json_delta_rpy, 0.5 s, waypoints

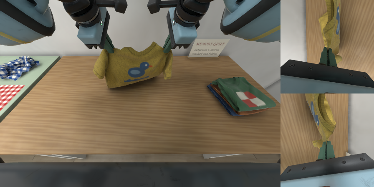R 566 -100 1053, 46 11 -88, 87 11 47, 3. L 561 111 1054, 46 -13 -88, -87 11 -47, 4. Base. Head 0 52. Camera 213 0 1225, 62 0 -79, 0 -100 0

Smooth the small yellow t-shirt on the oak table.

{"right": {"position": {"x": 56.7, "y": -0.5, "z": 55.3}, "rotation": {"roll": 0.3, "pitch": -11.8, "yaw": 0.5}, "grip": 0.05}, "left": {"position": {"x": 55.9, "y": 0.0, "z": 55.4}, "rotation": {"roll": -0.3, "pitch": -12.2, "yaw": 0.0}, "grip": 0.00}, "head": {"pan": 0.2, "tilt": 0.0}}
